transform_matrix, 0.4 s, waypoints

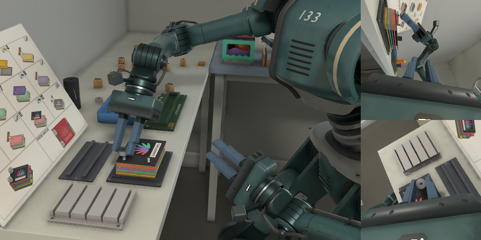R 484 6 75, 32 47 -82, 83 -55 0, 24. L 295 74 91, 59 -73 34, -30 19 93, 24. Base. Camera 499 829 517, -15 -90 -42, -99 16 2
right matrix: 0.452 0.834 0.316 0.484 0.688 -0.552 0.471 0.006 0.567 0.004 -0.824 0.075; gripper: 0.024
left matrix: 0.751 -0.301 0.588 0.295 0.652 0.193 -0.733 0.074 0.107 0.934 0.341 0.091; gripper: 0.024
base: 0.000 0.000 0.000

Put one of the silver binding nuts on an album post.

right matrix: 0.453 0.833 0.317 0.485 0.688 -0.553 0.471 0.006 0.567 0.005 -0.824 0.065; gripper: 0.023
